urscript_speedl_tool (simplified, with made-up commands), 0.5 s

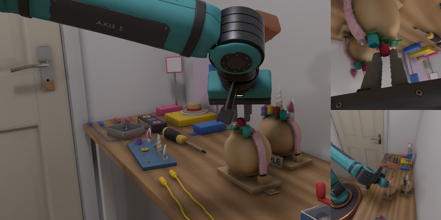R 139 204 796, 14 71 69, -98 -1 20, 14. Base. Camera 352, -1 23 97, 100 6 0

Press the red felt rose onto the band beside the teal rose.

speedl(in_tool([0.006, 0.000, 0.005, 0.00, 0.00, 0.00]), a=5)
rq_move(254)
set_base([0.000, 0.000, 0.000])
